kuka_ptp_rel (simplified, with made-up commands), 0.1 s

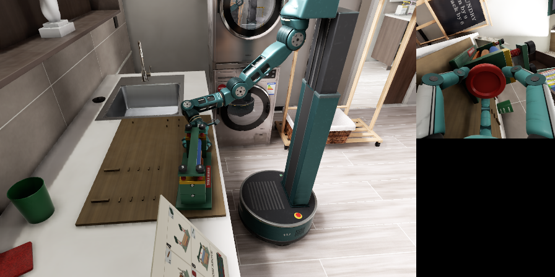R joints -15 45 38 64 -100 -46, 541 365 66, 5 100 0, 76 -4 64, 68, tips 0 -42 152, 37 21 152, -37 22 152. Torso joints 671. Base. Camera 524 1235 672, -3 -83 -56, -100 5 -2

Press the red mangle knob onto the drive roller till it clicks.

PTP_REL {A1 -0.40, A2 0.63, A3 -1.34, A4 -0.06, A5 0.66, A6 -0.45}
GRIP(53.6)
SET_base({forward 0.0, left 0.0, turn_left -0.05})
